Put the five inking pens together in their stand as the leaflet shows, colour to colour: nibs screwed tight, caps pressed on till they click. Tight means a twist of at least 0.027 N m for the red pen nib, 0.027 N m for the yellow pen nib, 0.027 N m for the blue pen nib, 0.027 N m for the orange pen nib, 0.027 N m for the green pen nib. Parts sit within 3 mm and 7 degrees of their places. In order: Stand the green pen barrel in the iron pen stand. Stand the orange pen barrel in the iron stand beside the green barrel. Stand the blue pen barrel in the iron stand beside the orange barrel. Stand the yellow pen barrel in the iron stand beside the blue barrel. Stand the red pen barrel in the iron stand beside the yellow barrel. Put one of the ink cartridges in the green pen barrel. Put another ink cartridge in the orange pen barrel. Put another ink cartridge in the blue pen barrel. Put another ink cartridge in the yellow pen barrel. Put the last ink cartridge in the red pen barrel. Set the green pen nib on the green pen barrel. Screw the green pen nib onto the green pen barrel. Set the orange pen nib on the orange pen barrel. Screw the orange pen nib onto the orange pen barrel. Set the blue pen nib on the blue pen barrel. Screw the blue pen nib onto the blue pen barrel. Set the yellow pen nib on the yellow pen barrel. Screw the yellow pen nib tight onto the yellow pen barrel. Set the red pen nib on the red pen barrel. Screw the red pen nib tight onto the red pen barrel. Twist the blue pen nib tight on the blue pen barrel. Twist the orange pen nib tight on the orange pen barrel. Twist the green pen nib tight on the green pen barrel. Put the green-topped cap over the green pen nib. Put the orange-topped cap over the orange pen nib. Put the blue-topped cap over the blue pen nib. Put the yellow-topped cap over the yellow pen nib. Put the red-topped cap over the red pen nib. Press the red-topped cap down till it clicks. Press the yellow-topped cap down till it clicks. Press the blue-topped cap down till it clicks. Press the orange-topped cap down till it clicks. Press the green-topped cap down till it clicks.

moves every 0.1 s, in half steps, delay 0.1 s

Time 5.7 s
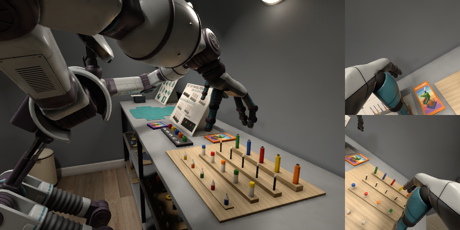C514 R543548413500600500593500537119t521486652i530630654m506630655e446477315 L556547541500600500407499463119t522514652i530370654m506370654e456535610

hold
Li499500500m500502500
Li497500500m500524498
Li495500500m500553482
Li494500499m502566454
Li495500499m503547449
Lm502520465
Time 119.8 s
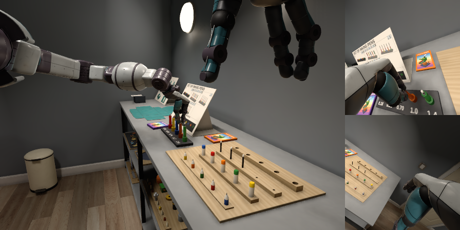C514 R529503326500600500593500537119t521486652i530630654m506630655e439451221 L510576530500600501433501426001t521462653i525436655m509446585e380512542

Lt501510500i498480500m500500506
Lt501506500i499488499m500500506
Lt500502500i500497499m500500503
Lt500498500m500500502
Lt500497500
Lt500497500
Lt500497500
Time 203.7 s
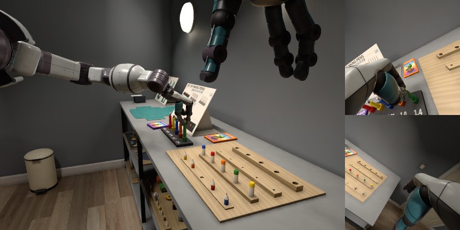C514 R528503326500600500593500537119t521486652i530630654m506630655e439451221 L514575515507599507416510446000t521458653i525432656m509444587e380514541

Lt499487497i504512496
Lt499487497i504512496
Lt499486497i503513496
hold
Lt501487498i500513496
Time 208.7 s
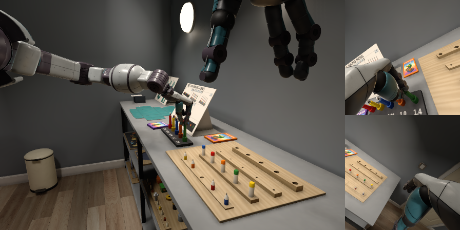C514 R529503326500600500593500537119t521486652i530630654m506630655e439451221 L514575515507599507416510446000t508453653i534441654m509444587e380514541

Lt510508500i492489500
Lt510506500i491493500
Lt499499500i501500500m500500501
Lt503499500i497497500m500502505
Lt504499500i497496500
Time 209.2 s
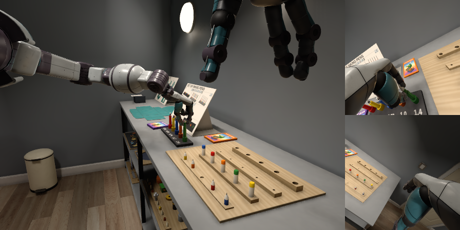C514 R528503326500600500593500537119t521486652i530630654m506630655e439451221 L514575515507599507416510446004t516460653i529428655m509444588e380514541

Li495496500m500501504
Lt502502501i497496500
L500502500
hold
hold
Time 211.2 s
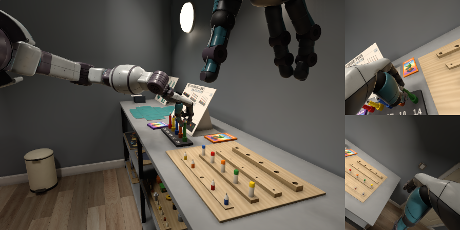C514 R529503326500600500593500537119t521486652i530630654m506630655e439451221 L514576515507599507416510446008t521462654i523422655m509445593e380515541

L500498500
L500496500
hold
L500496500
L500496500
L500496500
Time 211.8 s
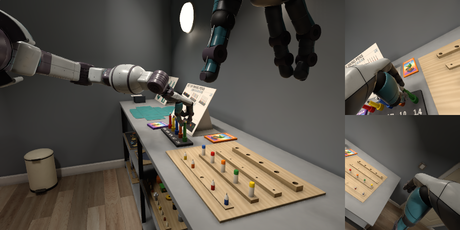C514 R529503326500600500593500537119t521486652i530630654m506630655e439451221 L514575515507599507416510446008t521462654i523422655m509445593e380514541

L500498500
L500498500
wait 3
Lt500494500i500504500
Lt501493500i501505500
Lt501493500i501505500
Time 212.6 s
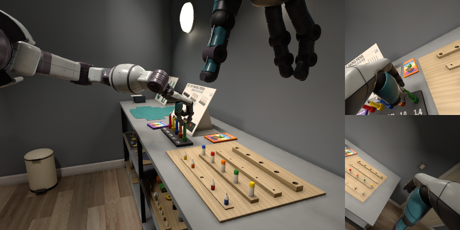C514 R529503326500600500593500537119t521486652i530630654m506630655e439451221 L514575515507599507416510446002t521458654i524425655m509445593e380514541

Lt500494499i501505500
Lt500499499i500503500
Lt500495498i500504498m500500499
Lt501491497i501507497m500500496
Lt501488496i502510496
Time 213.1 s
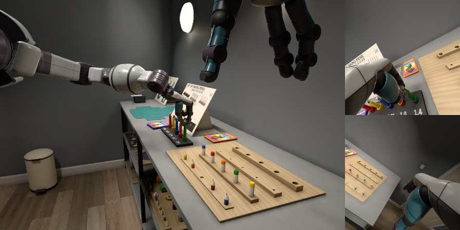C514 R529503326500600500593500537119t521486652i530630654m506630655e439451221 L514575515507599507416510446000t521455653i524427655m509445591e380514541

Lt501489497m500500496
Lm500500496
Lm500500496
Lm500500496
hold
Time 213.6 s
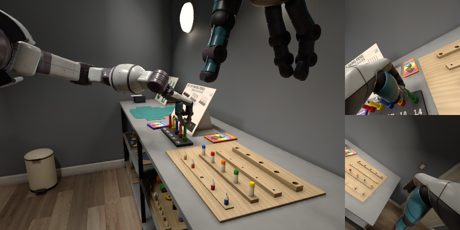C514 R529503326500600500593500537119t521486652i530630654m506630655e439451221 L514575515507599507416510446000t521455653i525428654m509445585e380514541

Lm500500496
hold
Lm500500496
hold
hold
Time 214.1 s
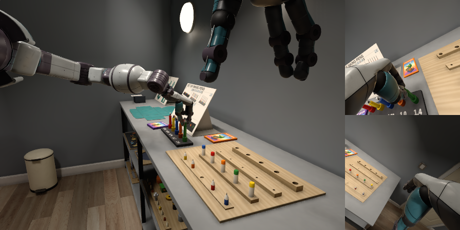C514 R529503326500600500593500537119t521486652i530630654m506630655e439451221 L514575515507599507416510446000t521455653i525428654m509445579e380514541

L500500500502506500500
L500500500502518502500
L500500500502528502500
L500500502502534502500
L500500500502534502500
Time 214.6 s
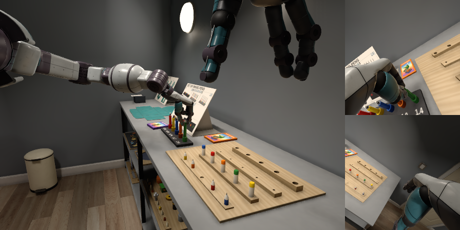C514 R528503326500600500593500537119t521486652i530630654m506630655e439451221 L514575515507599508409509461000t522455653i524428654m509445579e378513542

L500500500502534502500
L500500500502534502500
L500500502502534502500
L500500500502534502500t498491497i501508498m500499499
L500500500502532502500t498492497i501507498
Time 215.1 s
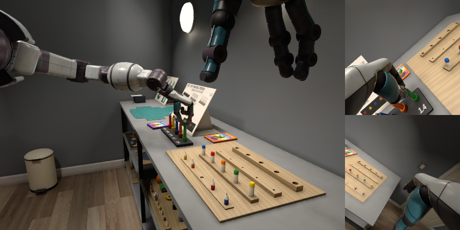C514 R528503326500600500593500537119t521486652i530630654m506630655e439451221 L514575515507599508401508489000t523455653i524427654m509445579e375510543

L502500500502532502500t498493498i501506499
L502500500502534502500t497496499i501505499m500500501
L500500500502534502500m500501503
L500502500501532504500
L500502500501532504500m500500503
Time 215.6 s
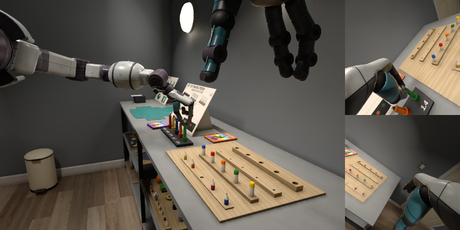C514 R529503327500600500593500537119t521486652i530630654m506630655e439451221 L514575515507599508402505517000t522455653i524427655m509445581e375509543

L500502500501534504500
L500502500502534502500
L500500500502534502500
L500500500502526502500t501496499
L500500500500514502500
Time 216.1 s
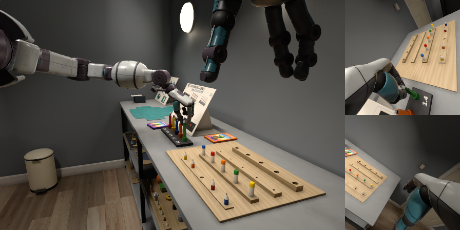C514 R529503327500600500593500537119t521486652i530630654m506630655e439451221 L514575515507599508410503544000t520453653i524428655m509445582e377509543

hold
hold
L500500500500502500500t501495499i501505499
L500500500502522502500t501494498i501506498m500500499
L500502500503542505500t501496499i501505498m500500498
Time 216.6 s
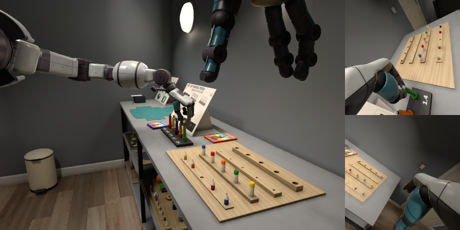C514 R528503326500600500593500537119t521486652i530630654m506630655e439451221 L514575515507599508413502550000t521453653i524429655m509445582e378509543

L500502500503554505500t501497499i501504498m500500499
L502500500503556505500
L502500500505558507500t500497499m500500501
L500500500505560507500i500504499
L500500500505562507500
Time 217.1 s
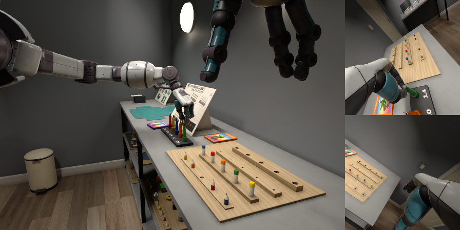C514 R529503327500600500593500537119t521486652i530630654m506630655e439451221 L515575515507599508447497585000t521451652i525429654m509445581e389513540

L502500502503554506500t500499500m500500501
L502500500503534505500t501498499
L500500502502512502500
Lt501497499i501504499
Li501505499m500500499
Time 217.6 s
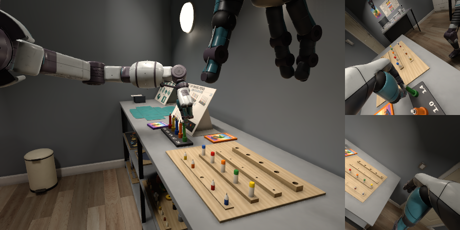C514 R529503326500600500593500537119t521486652i530630654m506630655e439451221 L515575515507599507471495596000t522450652i524429654m509445582e397514537

Lt500497499m500500498e499540490
L498500500t500499499i500502499m500500499e499578478
Lt500501500i500499500m500500501e502594470
hold
Lt501501500i500499500
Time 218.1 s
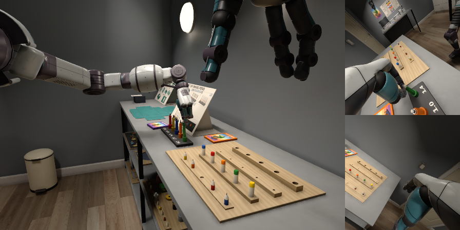C514 R529503327499600500593500537119t521486652i530630654m506630655e439451221 L515575515507600507471496596000t521451652i524428655m509445582e397528533

Lt501502500i500499499
Lt501503500i500499499
Li500499499
Li500499500
hold
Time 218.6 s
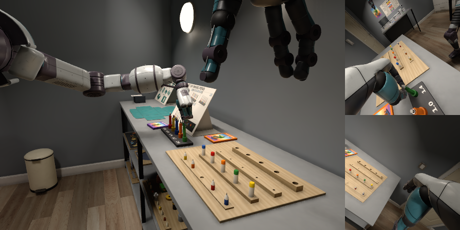C514 R529503327500600500593500537119t521486652i530630654m506630655e439451221 L515575515507599507470495595000t522454652i524425654m509445582e397528533

hold
L500484500t500505500i500496500m500500502
L500466500t500510501i499491500
L500446500t500510502i499493501m500500503
L501442496t500507501i499497501m500500503
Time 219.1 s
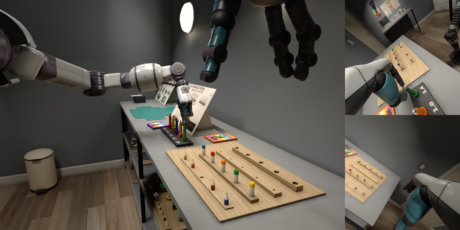C514 R529503327500600500593500537119t521486652i530630654m506630655e439451221 L515569515507599507470495595011t522462653i523417654m509445585e398526533

L502450472500498500500t500504501m500502506
L504466444498496502500
L506486414496492501500m500501504e504504499
L508502394496490501500m500500503e505510495
L506514384496488501500m500499502e507520491
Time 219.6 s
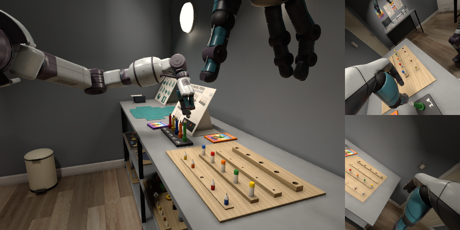C514 R529503327499600500593501537119t521486652i530630654m506630655e439451221 L516562500506600506466496594014t521466654i523417655m509447591e399525533

L506518382494488501500e512524487
L506524384494488501500e514528486
L508526384494488501500e519528482
L508526384494488501500e521528479
L507530386494490501500e521530477
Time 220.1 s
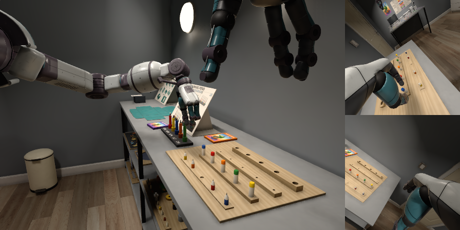C514 R529503327500600500593500537119t521486652i530630654m506630655e439451221 L517567470503600503456499590014t521466654i523417655m509446592e403531529

L505536390494490501500e522534475
L504542394494488501500e522538475
L506546412494488499500e515536476
L505548436494490499500
L503540464496492499500
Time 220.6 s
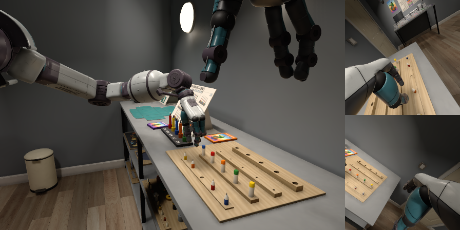C514 R529503326500600500593500537119t521486652i530630654m506630655e439451221 L519578446502600499448502585014t522466654i523417655m509446592e408540523

L500532484496494499500
L499522496
L500514500
L500504500500500500500
hold
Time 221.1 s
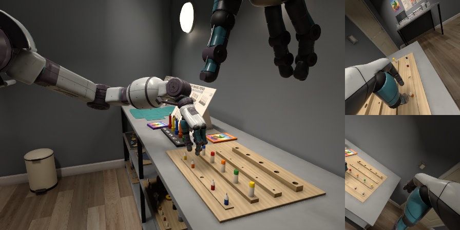C514 R528503327500600500593500537119t521486652i530630654m506630655e439451221 L519583444502600497445504584014t522466654i523417655m509446592e408543522

hold
hold
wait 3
L501516496
L501532494
L501552494
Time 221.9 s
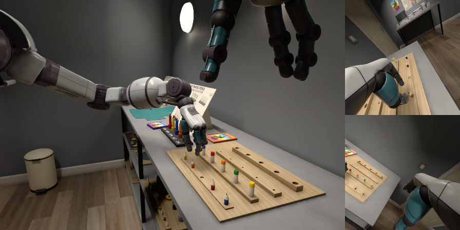C514 R528503326500600500593500537119t521486652i530630654m506630655e439451221 L519585444502600497445503584014t522466654i523417655m509446592e407544521

L500558498
L500554500
L500540502
L500520500
hold
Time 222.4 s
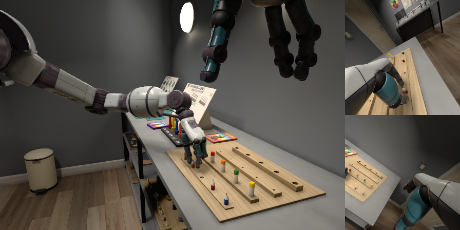C514 R529503327500600500593500537119t521486652i530630654m506630655e439451221 L519597443502600497445503584014t521466654i523417655m509446592e406548519

L500502500
hold
hold
L500502500
hold
Lt500500499
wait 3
Lt500498501i501504500
Lt500497501i501506500
Lt500496500
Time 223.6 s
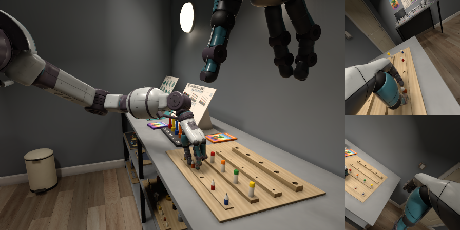C514 R528503326500600500593500537119t521486652i530630654m506630655e439451221 L519597443502600497445503584013t521466653i523419655m509446592e406548519

Lt500494500i500505500
Lt500494500i500505500
Lt500494500i500505500
Lt500493499i501506500
Lt500493499i501506500
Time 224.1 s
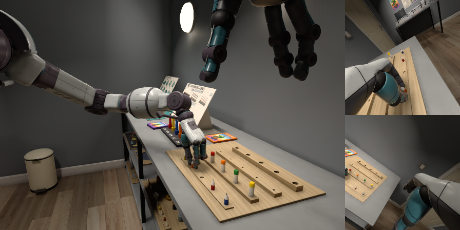C514 R528503327500600500593500537119t521486652i530630654m506630655e439451221 L519597443502600497445503584003t521461654i524428655m509446592e406548519

Lt500494500i501506500
Lt500496499i500503499
Lt501493497i501507497m500500498
Lt502489496i502510496m500501496
L500492500i502510496
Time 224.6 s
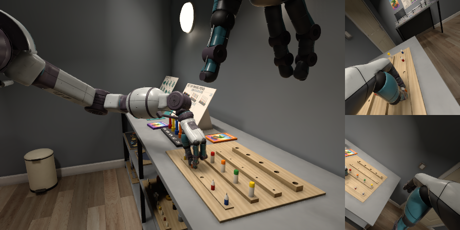C514 R528503326500600500593500537119t521486652i530630654m506630655e439451221 L519597443502600497445503584000t521458653i524431655m509446591e406549519

L500476502t502488497i502510497m500500496
L500454516500496500500m500500496e498474518
L496434542500492500500m500500496
L493426568500490500500i501511496m500500496
L490430587500486500500
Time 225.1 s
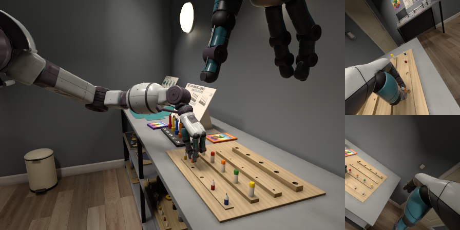C514 R529503326500600500593500537119t521486652i530630654m506630655e439451221 L518587448502600498442503582000t521457653i525430655m509446585e404542524

L489440597500484502500t502490497m500500496
L490446604500482502500
L490450604500482500500
L490450606500482500500t502489497m500498498e453460532
L487452607500482500500e456458530
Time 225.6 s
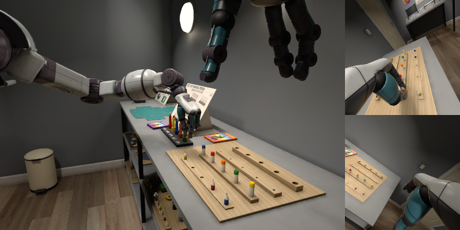C514 R529503327500600500593500537119t521486652i530630654m506630655e439451221 L516572473503600498431503573000t521457653i525431655m509446580e392533532

L487456607500484500500e458462527
L487460607500484500500e461468523
L489462610500482500500
L489464612502482500500
L489468614502482500500
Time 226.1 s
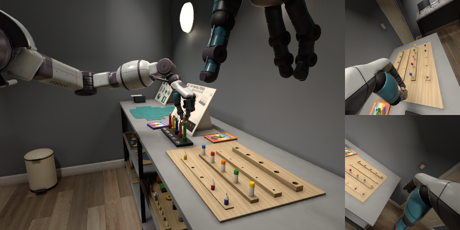C514 R529503327500600500593500537119t521486652i530630654m506630655e439451221 L513562500503600497421504561000t521457653i525431655m509444579e382525538

L489478610500482500500
L489492608500482500500
L490514589502486500500e479488507
L493532566502488500500e481494504
L497542536502490500500
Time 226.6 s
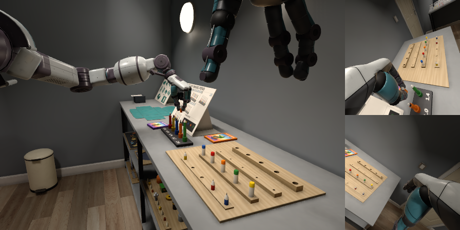C514 R528503327500600500593500537119t521486652i530630654m506630655e439451221 L510560526503600498413503550000t521457653i525431655m509444579e376522540

L498538514500492500500
L500528502
L500516500502498500500
hold
hold
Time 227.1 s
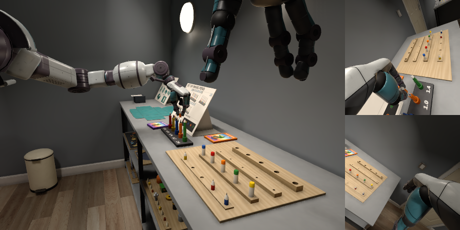C514 R529503326500600500593500537119t521486652i530630654m506630655e439451221 L510567529503600499411503546000t521457653i525431655m509444579e375523540

L500500500
hold
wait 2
Lt504489497
hold
hold
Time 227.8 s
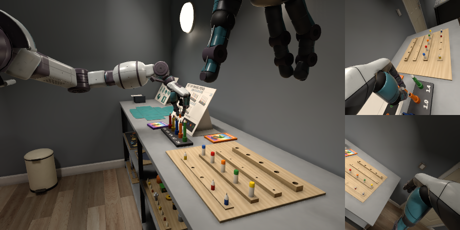C514 R529503326500600500593500537119t521486652i530630654m506630655e439451221 L510567529503600499411503546000t522457653i525431655m509444579e375523540

L500502500499500496500
L498506500497500490500
L496508499498500488500
L498510500
L500510500
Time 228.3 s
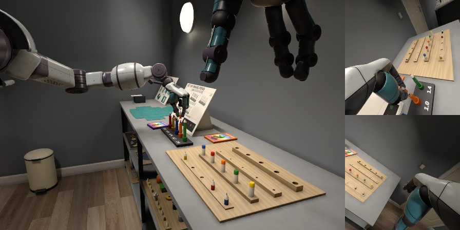C514 R528503327500600500593500537119t521486652i530630654m506630655e439451221 L510568529509600498411509545000t522457653i525431655m509444579e371524540

L500514498
L500514500
L500512500
L500510500
L500512500
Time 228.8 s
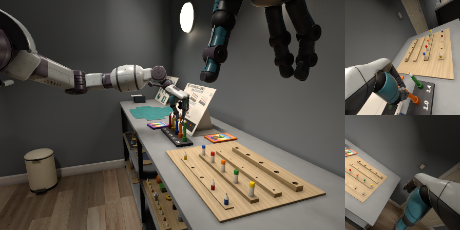C514 R529503326500600500593500537119t521486652i530630654m506630655e439451221 L510571529509600498411509545000t522457653i525431655m509444579e371526539

L500512500
L500512500
L500508502t502489497
L500508502
L500506500
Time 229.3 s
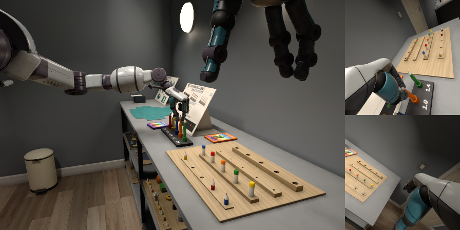C514 R529503326500600500593500537119t521486652i530630654m506630655e439451221 L510573529509600498411509545000t522457653i525431655m509444579e371526539

L500506500
L500506500
hold
hold
Lt501496499i501504499m500500501
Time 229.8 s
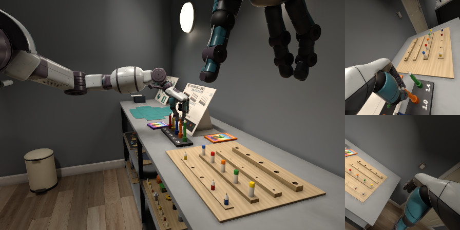C514 R528503326500600500593500537119t521486652i530630654m506630655e439451221 L510574529509600498411509545000t522457653i525431655m509444579e371527539

Lt500504500i501496500m500500503
Lt500505500m500500504
Li499497500
Lt501502500m500500503
Li499499500
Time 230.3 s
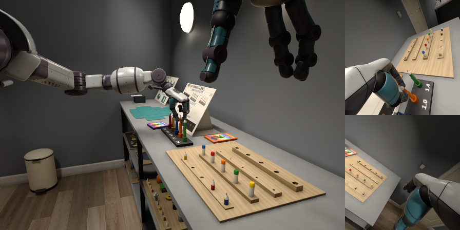C514 R529503327500600500593500537119t521486652i530630654m506630655e439451221 L510574529509600498411509545006t522462653i524427655m509444584e371527539

Lt501499500i500501500m500500502
Lt501495499i501504499
Lt501490498i501510498m500500501
Lt501487498i501513498m500500501
Lt498489498i501512497m500500501
Lt498489498m500500501
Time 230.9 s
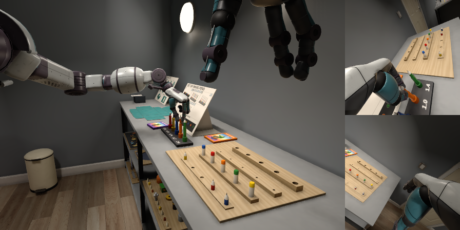C514 R529503327500600500593500537119t521486652i530630654m506630655e439451221 L510574529509600498411509545000t522458653i524431656m509444586e371527539

Li503511496
Lt499487497i504511496m500500501
Lt499487497
Lt499486497i503512496
Lt500486497i502512496
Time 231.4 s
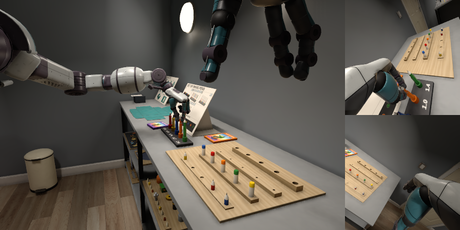C514 R529503326500600500593500537119t521486652i530630654m506630655e439451221 L510574529509600498411509545000t517456653i529432655m509444587e371527539

Lt501486498i502513497
hold
Lt499499500i503502499
Lt496502500i504499499
Li504498500
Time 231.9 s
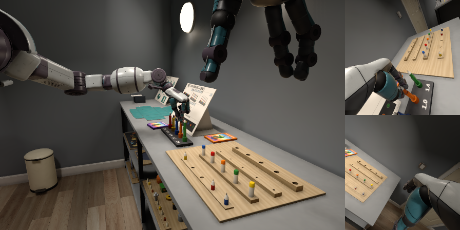C514 R529503326500600500593500537119t521486652i530630654m506630655e439451221 L510574529509600498411509545000t510453653i535436655m509444587e371527539

Lt500504500i500495500
Lt507507500i495493500
Lt512508500i490493500
Lt512506500i490495500
Lt507500500i493501500
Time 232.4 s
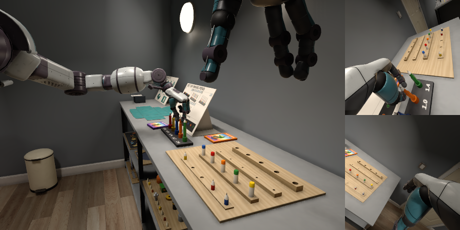C514 R529503326500600500593500537119t521486652i530630654m506630655e439451221 L510574529509600498411509545005t520461653i527427655m509444587e371527539

Lt504493499i498508499
Lt502487498i501513498
Lt499488497i502512497
hold
L500502500t498489497i502511496
